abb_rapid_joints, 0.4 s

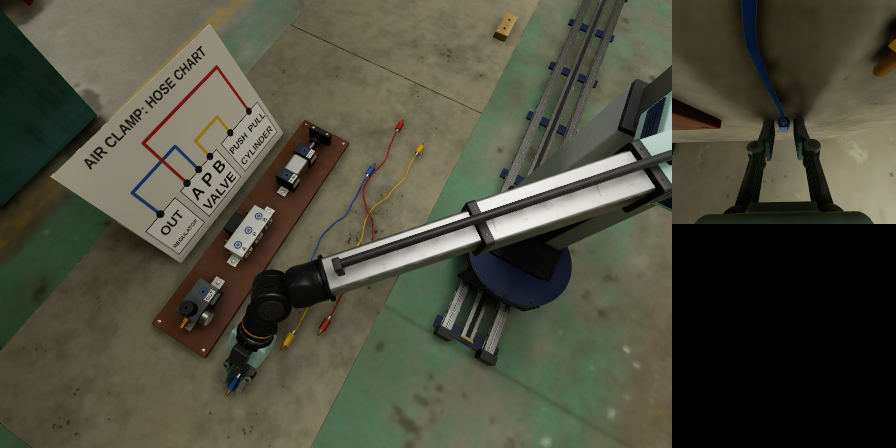R joints 44 79 253 239 39 -50 120, 888 -649 21, 71 -2 -70, 2 100 0, 25. Torso joints 689. Base. Camera 773 -520 793, -34 -14 -93, -49 87 4
MoveAbsJ [43.7,79.3,253.2,238.7,38.8,-49.8,119.5], vmax, fine, tool0;
g_MoveTo 24.5;
Set_torso [688.7];
Set_base [0.0,0.0,0.0];

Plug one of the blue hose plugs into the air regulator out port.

MoveAbsJ [43.7,79.3,253.7,239.3,38.8,-50.2,119.9], vmax, fine, tool0;
g_MoveTo 0.5;
